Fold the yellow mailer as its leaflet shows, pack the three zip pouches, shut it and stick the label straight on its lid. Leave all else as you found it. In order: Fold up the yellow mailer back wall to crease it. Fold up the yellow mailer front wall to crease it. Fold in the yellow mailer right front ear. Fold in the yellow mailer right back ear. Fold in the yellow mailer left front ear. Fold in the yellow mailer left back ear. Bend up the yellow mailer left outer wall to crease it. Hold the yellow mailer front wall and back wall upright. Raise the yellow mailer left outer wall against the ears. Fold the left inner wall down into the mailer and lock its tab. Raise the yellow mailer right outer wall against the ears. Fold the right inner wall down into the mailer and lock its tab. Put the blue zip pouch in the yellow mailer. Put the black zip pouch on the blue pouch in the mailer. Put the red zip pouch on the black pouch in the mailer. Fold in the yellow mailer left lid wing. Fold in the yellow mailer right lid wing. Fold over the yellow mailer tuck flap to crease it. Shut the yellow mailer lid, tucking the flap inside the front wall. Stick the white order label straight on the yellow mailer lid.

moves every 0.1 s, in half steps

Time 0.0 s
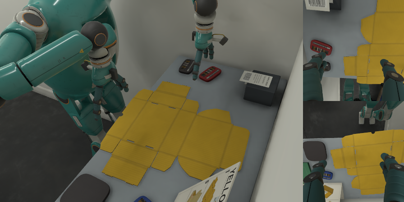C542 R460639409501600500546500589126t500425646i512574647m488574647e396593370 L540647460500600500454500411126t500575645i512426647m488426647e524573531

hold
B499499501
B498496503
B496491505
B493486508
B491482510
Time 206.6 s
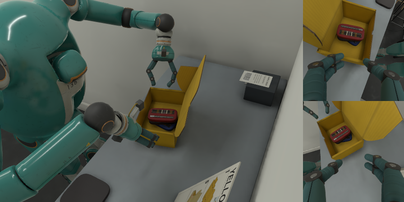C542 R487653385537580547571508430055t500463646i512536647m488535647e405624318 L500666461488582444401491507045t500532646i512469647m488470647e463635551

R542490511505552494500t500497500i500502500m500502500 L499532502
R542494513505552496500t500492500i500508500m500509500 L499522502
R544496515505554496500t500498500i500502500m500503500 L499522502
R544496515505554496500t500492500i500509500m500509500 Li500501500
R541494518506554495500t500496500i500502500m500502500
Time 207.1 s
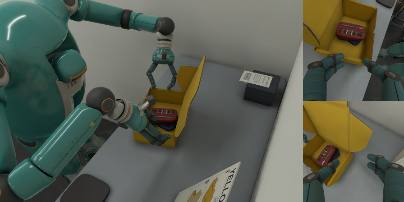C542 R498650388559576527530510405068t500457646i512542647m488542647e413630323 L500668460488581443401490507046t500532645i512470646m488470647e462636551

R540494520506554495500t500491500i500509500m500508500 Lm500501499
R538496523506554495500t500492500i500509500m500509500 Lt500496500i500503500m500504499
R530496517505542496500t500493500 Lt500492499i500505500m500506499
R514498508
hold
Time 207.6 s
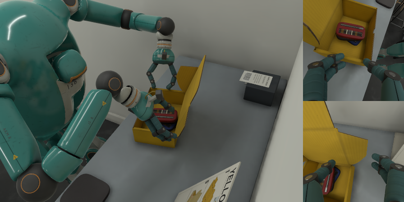C542 R506649392567574506493515401089t500446646i512552647m488553647e425637334 L500668460487581442401490507042t500532645i512471646m488474646e462637551

Lt500493499m500501500
R503500500500500500500m500499500 Lt500496500i500501500m500498500
R511504498501498491500t500499500i500501500m500501500 Lt500497500m500497500
R524512495505494476500 Lt500498500i500499500
R529518491506492468500t500498500i500502500m500502500 Lm500497501
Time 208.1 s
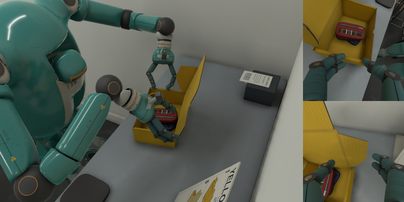C542 R509650392573568509496517401091t500446646i512553647m488553647e421639334 L500668460487581443401489508041t500531645i512473646m488473646e462637551

R530518490506494465500t500499500i500500499m500500499 Lt500499501
R530514500504496464500 Li500498501
R527512517503500462500t500502500i500500499
R518510533500506466500t500503500i500499500m500498500
R509506541498510469500t500507500i500496501m500495501e482564559
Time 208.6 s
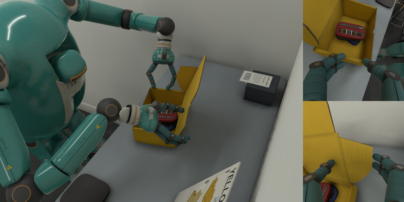C542 R516653394591541511503519402090t500446646i512553646m488553646e410652339 L500668460487581443401489508042t500531645i512473646m488471647e462636551

R504502535496518472500t500501500i500497501m500497501e481566573
R496500522492524477500t500504500i500495500m500495500e475570588
R491498516489530482500t500507500i500491500m500492500e479564593 Lt500499501m500499500
R489498512487532488500t500511500i500488500m500489500
R491496513488534493500
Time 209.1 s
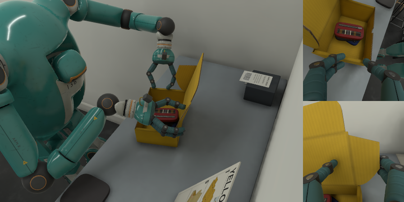C542 R514652398597522487484512402078t500454646i512549646m488548646e406668359 L500668460487581443401489507043t500531645i512473646m488471647e462636551

R492496514487534498500m500492500
R491496519488536503500t500501500i500496500m500496500
R493494520489536509500t500497500i500499500m500500501
R495492524491536513500t500492500i500504500m500505500e545496580 Li500498500
R497494525494534515500t500496500i500499500m500500501e549488578
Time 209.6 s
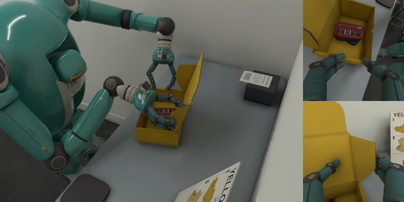C542 R511651402587523456455501411070t500457646i512544647m488544647e413671381 L500668461487581443401489507043t500531645i512472646m488470647e462636551

R499494529495534516500t500495500i500502500m500502500
R501494533497536515500t500499500m500501500
R504494532499530512500t500505500i500496500m500497500e533478584
R506498526500518507500t500515498i500489499m500489499
R507500520501510506500t500525496i500480498m500480498
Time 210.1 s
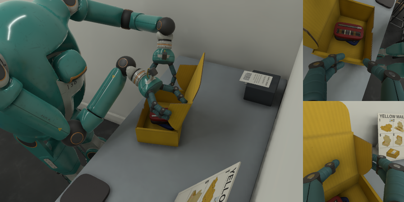C542 R511650409570531435434493425068t500459646i512543647m488545647e423666400 L500668461487581443401489507043t500531645i512472646m488470647e462636551

R509502519502508504500t500526494i500479497m500477497
R493496510506498502500t500511498i500490499m500488499
R465488490510484503500t500489503i500502502m500500501 Lt500500501
R446484475513476502500t500482504i500511502m500509501e442536468
R444482469513474499500t500488503i500505501m500506501e429536475
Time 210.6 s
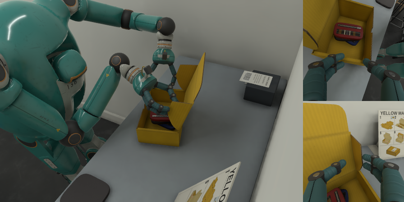C542 R505647409573537443440497420045t500470645i512531647m488532647e418669400 L500668460487581443401489507044t500531645i512471646m488470647e462636551

R447486461510478500500t500491501i500506500m500507500e436530473
R454490451507486500500t500498500i500501500m500501500e448524462
R457494447504496498500t500494500i500506500m500505500e458518462
R457494447501504496500e460514466
R467498461498506496500m500503500
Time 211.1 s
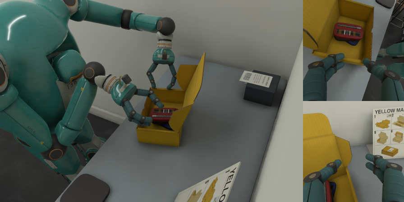C542 R493645398580539454449503414059t500462646i512537647m488538647e403675391 L500668461487581443401489507044t500531645i512471646m488470647e462636551

hold
R500500497
hold
R503502500t500501500i500499500m500499500
R518524493502488507500
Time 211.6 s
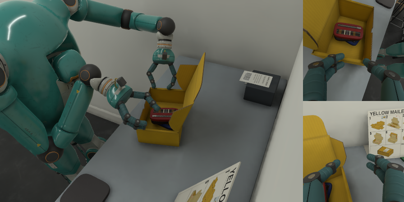C542 R490644394579537451447503415063t500459645i512540647m488539647e402675390 L500668461487581443401489507044t500531645i512471646m488470647e462636551

R539558484504466515500 Lt500500502
R543572475507450518500t500503500i500498500m500498500e470498409
R534566468510446517500t500507499i500495499m500495499e467490389
R522552464512444514500t500503500i500498500m500498500e464478380
R514536461512442511500t500508499i500493499m500493499
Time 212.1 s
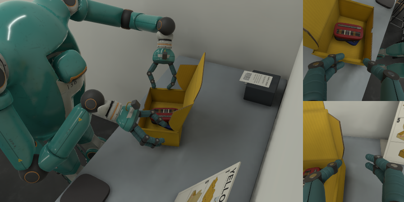C542 R499660388586550489485504401055t500464645i512536646m488536646e394673367 L500668461487581443401489507044t500532646i512471646m488470647e462636551

R508520459511442508500t500499500i500499500m500499500
R508506459509442504500t500500501
R511496461509442504500t500498501i500500501m500500501
R514490463509444504500 Lt500499500
R520486465508444503500t500502499i500499500m500499500e528428428
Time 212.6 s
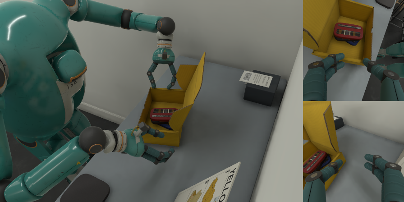C542 R501661379576553537537512408053t500465646i512534647m488534647e390656335 L500668461487581443401489507044t500531646i512471646m488470647e462636551

R524486468506444505500t500507498i500495499m500495499e547442455
R526484472504442508500t500502500i500498500m500498500e569450474
R529484474503442510500t500507499i500495499m500494499 Lt500500501
R531484478503442510500t500500501i500499500m500499500
R531488481503444512500t500505499i500496499m500496499
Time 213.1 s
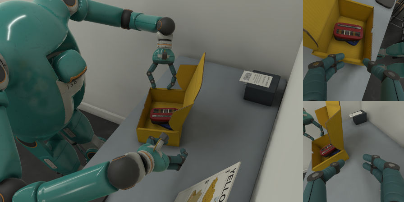C542 R507657372543555571577518439042t500471645i512530646m488529646e409642329 L500668461487581443401489507044t500531645i512471646m488470647e462636551

R532490486499448514500t500500501i500500501m500500501
R532494494499452514500t500504500i500498500m500497500
R530496500499458514500t500498501i500499501m500500501 L499522502
R524502525499468512500
R521506553500476507500t500498500
